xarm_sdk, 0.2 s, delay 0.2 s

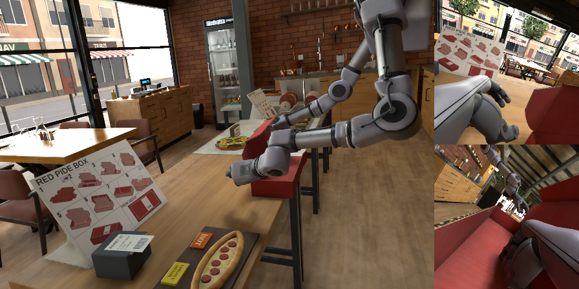R 430 7 813, -4 46 -89, -6 89 46, 0, tips 21 44 80, 20 47 125, 5 43 74, -11 40 66, -27 37 60. L 442 329 933, 35 -73 -59, -92 -38 -7, 45, tips 15 -17 124, 23 -77 125, 5 -77 125, -11 -40 66, -27 -38 59. Base. Camera -37 1245 1339, 51 -81 -27, -86 -50 -11
right.set_servo_cartesian([429.8, 6.7, 813.3, 152.7, -0.6, -175.8])
right.set_gripper_position(0)
right.move_thumb(21.2, 44.3, 80.4)
right.move_index(20.4, 47.5, 124.7)
right.move_middle(5.0, 43.4, 74.2)
right.move_ring(-11.3, 39.8, 66.2)
right.move_little(-27.0, 37.4, 60.1)
left.set_servo_cartesian([442.3, 329.3, 932.6, -173.1, -53.6, -73.3])
left.set_gripper_position(395)
left.move_thumb(15.0, -17.0, 124.0)
left.move_index(23.2, -76.8, 125.3)
left.move_middle(5.0, -76.6, 125.1)
left.move_ring(-11.3, -40.1, 65.5)
left.move_little(-27.1, -37.8, 59.1)
base.move(0.0, 0.0, 0.0)

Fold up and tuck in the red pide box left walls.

right.set_servo_cartesian([426.0, 3.0, 799.6, 154.1, 0.0, -176.1])
right.move_thumb(21.2, 43.8, 80.2)
right.move_index(19.4, 28.5, 114.7)
right.move_middle(5.0, 43.8, 74.3)
right.move_ring(-11.1, 39.9, 66.5)
right.move_little(-26.9, 37.3, 59.4)
left.set_servo_cartesian([478.6, 328.0, 925.6, -179.7, -57.7, -57.7])
left.move_thumb(14.9, -17.1, 124.0)
left.move_index(23.5, -76.6, 125.3)
left.move_ring(-11.5, -40.2, 65.2)
left.move_little(-27.4, -38.0, 58.6)
base.move(-0.1, 0.1, 0.0)
